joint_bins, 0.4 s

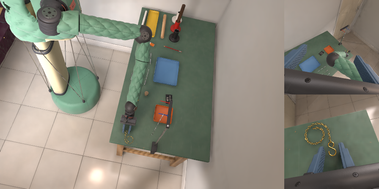R joints 83 -9 137 98 140 5 -33, 573 -655 16, -7 -64 -76, -99 12 0, 32. L joints 94 29 -41 122 -95 87 36, 578 -23 910, 47 -69 -56, -84 -55 -3, 110. Torso joints 889. Camera 520 -1165 1682, 8 44 -89, 99 4 12

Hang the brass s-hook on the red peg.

128 128 128 128 128 129 128 66 128 128 128 128 128 128 128 255 128
